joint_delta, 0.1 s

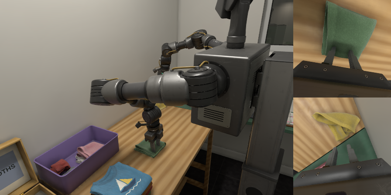R joints 105 34 -126 70 -63 14 -128, 650 -399 186, 13 -4 -99, 96 -24 14, 31. L joints 82 16 -117 119 -59 -23 13, 365 95 28, 1 -14 -99, 9 -99 14, 40. Torso joints 762. Base. Camera -161 784 662, 59 -71 -37, -78 -63 -4

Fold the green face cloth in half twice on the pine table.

R500499500499500501500500 L498502499498502499496501 B500500500
